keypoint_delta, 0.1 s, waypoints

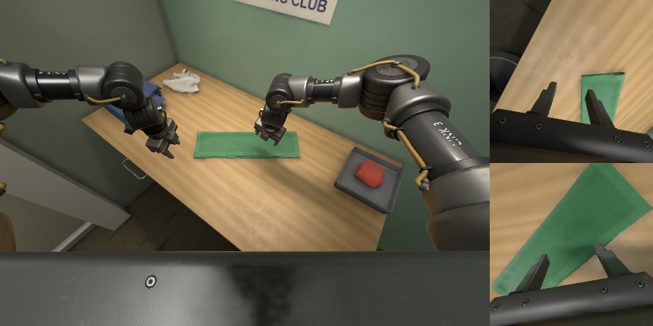R 93 580 501, 0 94 35, 83 19 -52, 80. L -264 526 400, 0 98 19, 24 -18 95, 50. Base. Head 0 57. Camera 1532, 0 84 54, 100 0 0

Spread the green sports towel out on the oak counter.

R488505508495503493504499507 L493496501504503494499499495 B500500500 E499500
